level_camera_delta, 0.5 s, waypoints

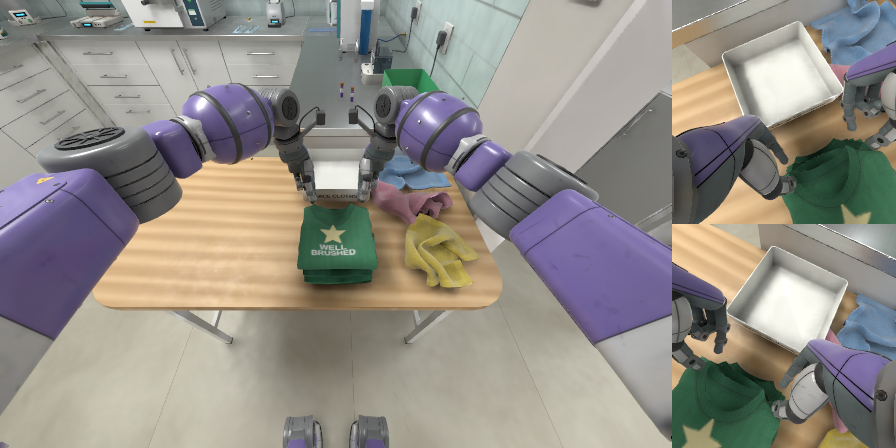R 66 415 419, -19 74 -65, -2 66 75, 11, tips 15 28 124, 15 65 126, 7 44 74, -10 40 66. L -61 417 417, 22 74 -64, 1 -66 -75, 10, tips 15 -29 124, 16 -64 125, 6 -43 74, -10 -40 66. Base. Head 0 52. Camera 1311, 0 78 62, 100 0 0

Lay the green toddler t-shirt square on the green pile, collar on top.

R506465509530502502501t500501500i499500500m500500499r500500500 L494465509530499499499t500500500i500500500m500500500r500500499 B500500500
